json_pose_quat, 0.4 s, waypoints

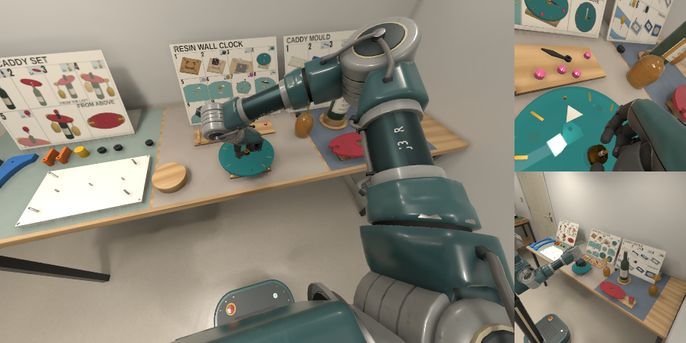R 549 -86 41, 0 -1 -100, 53 -85 0, 13, tips 16 27 107, 17 66 108, 6 44 68, -9 40 61, -22 40 55. Base. Head -14 53. Camera 126 -20 493, 59 -14 -80, -24 -97 0
{"arm": {"position": [0.549, -0.086, 0.041], "rotation": [0.002, 0.961, 0.278, -0.001], "gripper": 0.013, "thumb": [0.016, 0.027, 0.107], "index": [0.017, 0.066, 0.108], "middle": [0.006, 0.044, 0.068], "ring": [-0.009, 0.040, 0.061], "little": [-0.022, 0.040, 0.055]}, "base": [0.000, 0.000, 0.000], "head": [-0.240, 0.921]}

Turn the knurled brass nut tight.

{"arm": {"position": [0.550, -0.087, 0.041], "rotation": [0.003, 0.739, 0.674, -0.002], "thumb": [0.018, 0.028, 0.107], "index": [0.017, 0.065, 0.108], "middle": [0.006, 0.043, 0.075], "ring": [-0.010, 0.040, 0.066], "little": [-0.021, 0.039, 0.060]}, "base": [0.000, 0.000, 0.001], "head": [-0.238, 0.920]}
